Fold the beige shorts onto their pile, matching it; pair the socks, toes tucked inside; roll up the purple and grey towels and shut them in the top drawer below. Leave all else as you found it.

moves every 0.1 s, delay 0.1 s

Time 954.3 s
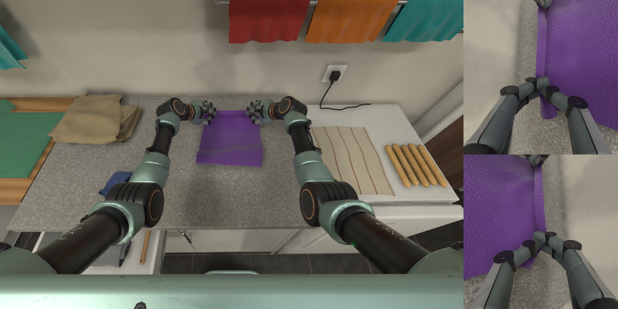C555 R521655412452564560499431572000t500495645i512496644m488507646e555608297 L482656411546564561501569427000t500505645i512505643m488492646e450608296 E500556

R501505505 L500503504
L500501501
hold
hold
hold
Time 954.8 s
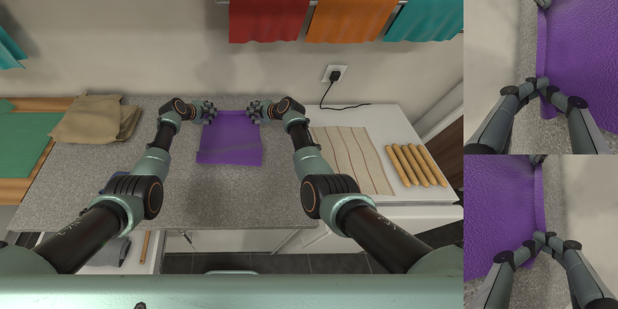C555 R521656414452564561499431572000t500495645i512496644m488507646e555606299 L482657413546564562501569428000t500505645i512505643m488492646e450606298 E500556

R500497498t500527481i500485490m500476487 L500495498t500487493i500502498m500511495
R500494498499500500500t500513491i500499497m500490494 L500492498499500500500t500500498i500490503m500500499
R500489496498500500500t500481501i500529504m500519501 L500488496498500500500t500523502i500468506m500477502
R500485493497500500500t500459501i500545504m500535501 L500485493497500500500t500537502i500453505m500464501
R500485491496500500500t500458502m500535501 L500484490496500500500t500541500i500460502
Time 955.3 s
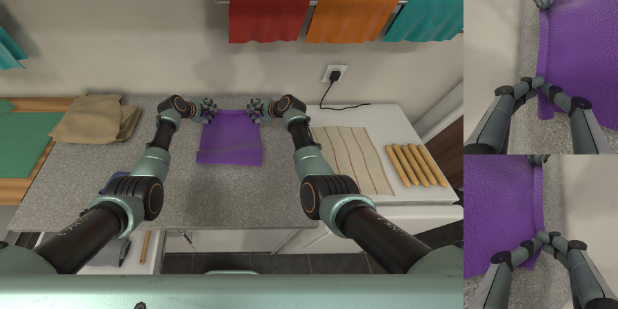C555 R521653412452565559499433574023t500479646i512518647m488521647e555607298 L482653412546565560501567426030t500524647i512479649m488474648e451607297 E500556

R499484490495500500500t500470500i500530500m500528499 L500484490495500500500t500526498i500472498m500478498
R499486490494500500500t500488499m500514499 L500487490494500500500i500486498
R499487489494500500500i500508499 L501487489494500499500
R498487488494500500500 L501488488494500500500t500501500
R498488487494499500500 L501488487494500500500
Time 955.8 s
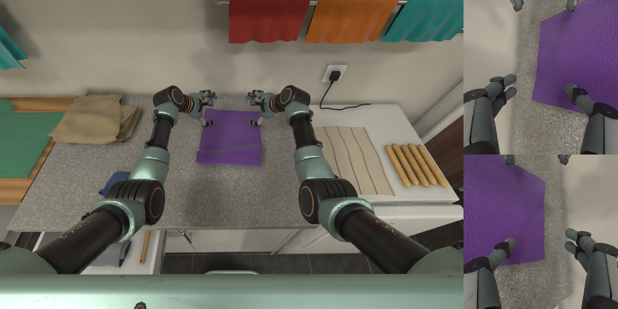C555 R521646407453571552499441580080t500451646i512548647m488548647e554608297 L482647407546571553501560420080t500549645i512452647m488452646e451608295 E500556

R498490486495499500500 L500489486495500500500
R499492486495500500500 L500492485495500500500
R498494485494500500500 L500495485494500500500
R498495484493500500500 L500496485493500500500
R498498483493500500500 L500497486493501499500
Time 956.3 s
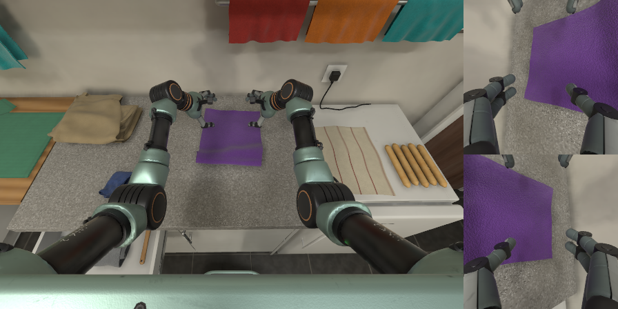C555 R520643400452576544499449586080t500451646i512548647m488548647e553609295 L482643400546576546501551414080t500549645i512452647m488452646e452610294 E500556

R498498484494500501500 L500498486493501499500
R497498484494499501500 L499497486494500500500
R497498484494499500500 L500498485494500500500
R498498484494500500500 L500498485495500500500
R498498483495500500500 L500498486495500500500
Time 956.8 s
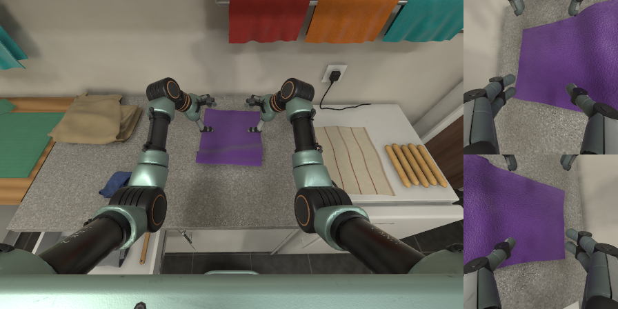C555 R519643392452580535499459591080t500451646i512548647m488548647e552611293 L482643392547580537502541409080t500549645i512452647m488452646e452611292 E500556

R497498483495500500500 L500498486495500499500
R497498484495500500500 L500498486495501499500
R498499484494500501500 L499499486495501500500
R499499484494499501500 L499499486494500500500
R499499484494499500500 L500499485494500500500
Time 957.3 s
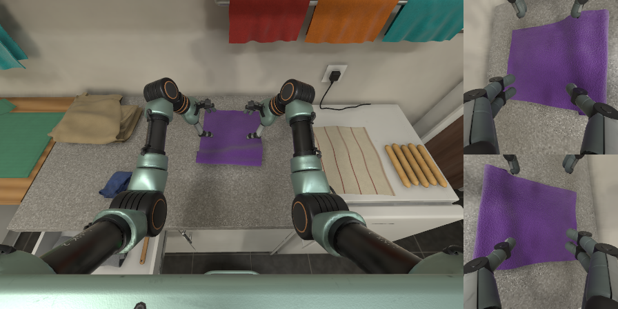C555 R518643384451583527499468595080t500451646i512548647m488548647e551613290 L482643386548583529502532405080t500549645i512452647m488452646e452612291 E500556

R499498484494500500500 L500499485494500500500
R498500484495500500500 L500500485495500500500
R498501484496500500500 L500500486496500499500
R498502484496500500500 L500501485496500499500
R498502484496500500500 L500503485496501500500
